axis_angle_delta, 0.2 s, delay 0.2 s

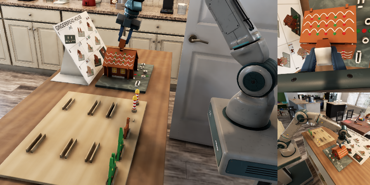R 593 -349 190, 24 -1 -97, -97 2 -24, 29. Base. Camera 363 773 513, 11 -88 -47, -99 -15 6

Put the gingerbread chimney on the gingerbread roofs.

position: 0.1 0.0 -0.4; rotation: 0.03 1.00 0.00 4.8; gripper: 1.9
base: 0.0 0.0 0.0
